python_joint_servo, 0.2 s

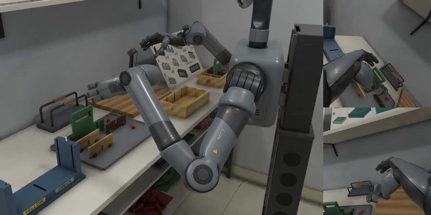R joints 0 51 25 136 -129 61 -110, 514 -222 320, 59 60 -55, 80 -51 30, 82, tips 17 -1 124, 28 96 125, 6 99 125, -17 97 121. L joints 12 45 11 129 -134 71 -80, 554 174 282, 53 -76 -38, -74 -63 23, 80, tips 17 1 124, 28 -95 125, 6 -96 125, -17 -94 121. Torso joints 603. Base. Camera 40 1201 708, 26 -88 -41, -96 -29 1
right.servo_j([-0.002, 0.883, 0.443, 2.376, -2.246, 1.066, -1.913])
right.gripper.move(0.082)
right.move_thumb(0.017, -0.001, 0.124)
right.move_index(0.028, 0.096, 0.125)
right.move_middle(0.006, 0.099, 0.125)
right.move_ring(-0.017, 0.097, 0.121)
left.servo_j([0.206, 0.779, 0.184, 2.248, -2.335, 1.239, -1.401])
left.gripper.move(0.080)
left.move_thumb(0.017, 0.001, 0.124)
left.move_index(0.028, -0.095, 0.125)
left.move_middle(0.006, -0.096, 0.125)
left.move_ring(-0.017, -0.094, 0.121)
torso.move(0.603)
base.move(0.000, 0.000, 0.000)

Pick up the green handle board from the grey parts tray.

right.servo_j([0.183, 0.905, 0.234, 2.321, -2.334, 1.122, -1.829])
right.gripper.move(0.077)
right.move_thumb(0.017, 0.002, 0.124)
right.move_index(0.028, 0.092, 0.125)
right.move_middle(0.006, 0.094, 0.125)
right.move_ring(-0.017, 0.092, 0.121)
left.servo_j([0.208, 0.779, 0.185, 2.247, -2.332, 1.239, -1.402])
left.gripper.move(0.071)
left.move_thumb(0.017, -0.003, 0.124)
left.move_index(0.027, -0.089, 0.125)
left.move_middle(0.006, -0.091, 0.125)
left.move_ring(-0.017, -0.089, 0.121)
